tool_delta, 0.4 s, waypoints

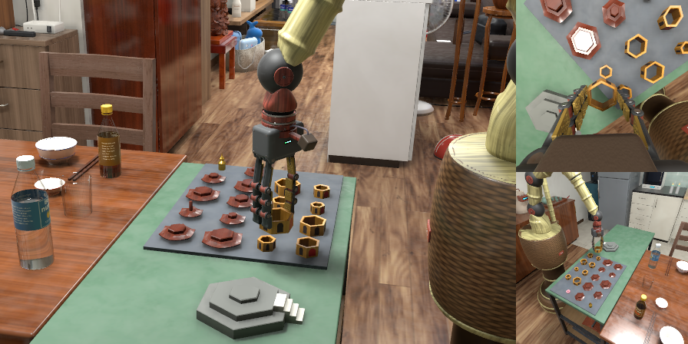R 47 538 1166, 1 100 2, 74 -2 67, 59. Base. Camera 649, 1 37 93, 100 -2 0

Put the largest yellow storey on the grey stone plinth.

R431373503501500487492
